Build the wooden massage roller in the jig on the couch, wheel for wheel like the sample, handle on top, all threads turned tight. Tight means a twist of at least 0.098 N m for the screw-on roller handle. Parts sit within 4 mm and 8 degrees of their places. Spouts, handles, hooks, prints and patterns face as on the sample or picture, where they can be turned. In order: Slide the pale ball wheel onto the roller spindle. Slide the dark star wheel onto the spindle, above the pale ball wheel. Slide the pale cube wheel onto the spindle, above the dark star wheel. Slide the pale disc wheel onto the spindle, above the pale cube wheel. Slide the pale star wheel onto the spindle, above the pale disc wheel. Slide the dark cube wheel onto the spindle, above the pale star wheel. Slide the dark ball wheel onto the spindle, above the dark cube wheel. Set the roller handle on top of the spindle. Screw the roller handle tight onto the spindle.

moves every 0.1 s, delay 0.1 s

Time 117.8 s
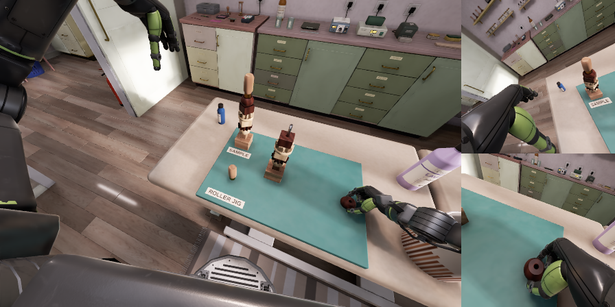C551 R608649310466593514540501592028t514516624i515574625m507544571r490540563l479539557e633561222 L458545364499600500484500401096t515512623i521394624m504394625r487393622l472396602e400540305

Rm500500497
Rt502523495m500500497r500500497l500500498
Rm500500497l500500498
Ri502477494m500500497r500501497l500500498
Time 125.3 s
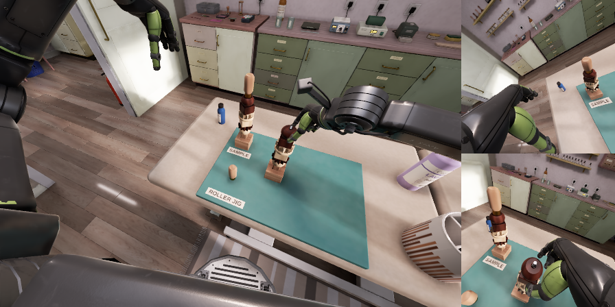C551 R550591342467593514540500592039t515510624i515584625m507543574r490540566l479539559e620552269 L458545364500600500484500401096t515512623i521394624m504394625r487393622l472396602e400540305

R515499475498500496500
R498507467498500495500t500505500i500495500e504494493
R478513467498500495500t500503500i501497500e494495510
R465516469498500495500t500510499i501490499m500500498r500500498l500500498e484497525
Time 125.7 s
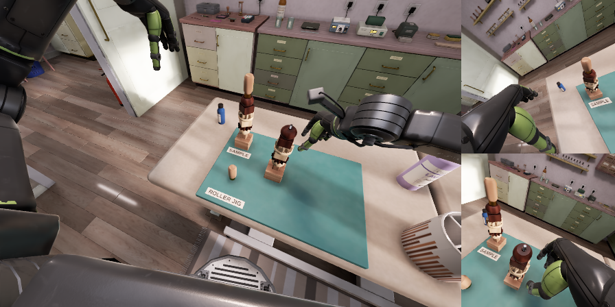C551 R550593331473595512540500592031t515515624i515578625m507543574r490540566l479539559e621550266 L458545364499600500484500401096t515512623i521394624m504394625r487393622l472396602e400540305

R459519470497500495500t500502500i500496500m499500500r499500500l500499500e475498535
R460519471498500495500t500498500i500502500m500500501l500500501
R460519471498500495500r500500501l500500501
R459519472498500495500
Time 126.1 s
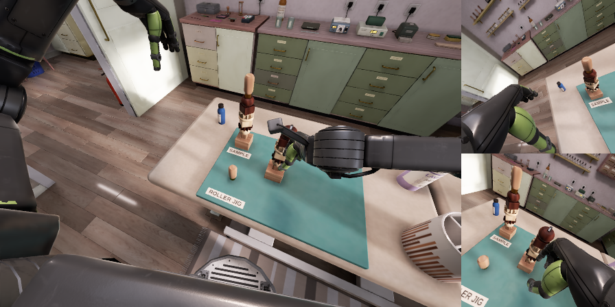C551 R534601318480598509540500591028t515517624i516577625m506543574r490540566l479539560e609551282 L458545364500600500484500401096t515512623i521394624m504394625r487393622l472396602e400540305

R457521479497500495500
R456523489498500495500
R459524506498500496500
R463522521498500496500
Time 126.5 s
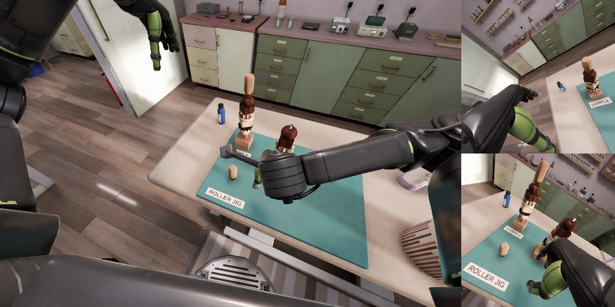C551 R516610314488599506541499591030t515516624i516578625m507543574r490540566l479539559e587556297 L458545364500600500484500401096t515512623i521394624m504394625r487393622l472396602e400540305

R471520534497499495500
R478517541498499495500
R482517543498500496500
R484519540499500496500
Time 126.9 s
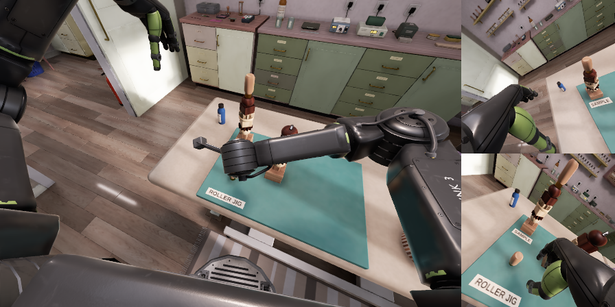C551 R505618330495600502540500591030t515516624i516578625m507543574r490540566l479539559e573558302 L459545364500600500484500401096t515512623i521394624m504394625r487393622l472396602e400540305

R489522529499500497500
R494524517500500498500
R499520507500500499500
R501514501500499499500
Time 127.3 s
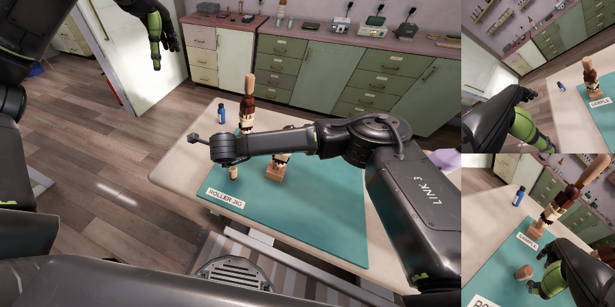C551 R502627339499600500541500591030t515516624i516578625m507543574r490540566l479539559e566562303 L459545364500600500484500401096t515512623i521394624m504394625r487393622l472396602e401540305

R501507500
R501504499
R501502499
hold
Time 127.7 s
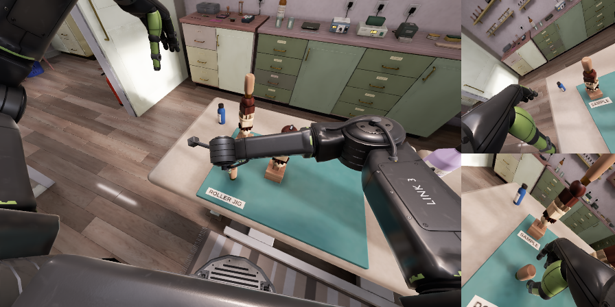C551 R502629339500600500540500592030t515516624i516578625m507543574r490540566l479539559e565563303 L459545364500600500484500401096t515512623i521394624m504394625r487393622l472396602e400540305

hold
hold
hold
R502500499
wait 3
R501502499
R501505500
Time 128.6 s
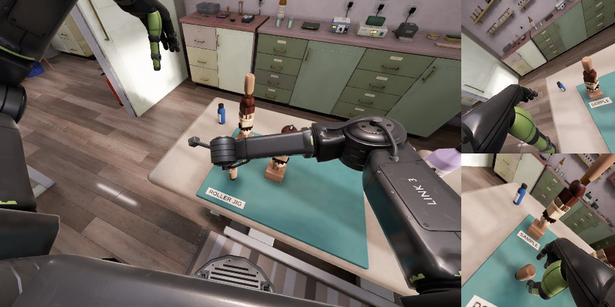C551 R502629339500600501540500592030t515516624i516578625m507543574r490540566l479539559e565563303 L459545364500600500484500401096t515512623i521394624m504394625r487393622l472396602e400540305

R502511500
R503517500500501499500
R502519500
R501517499500500500500
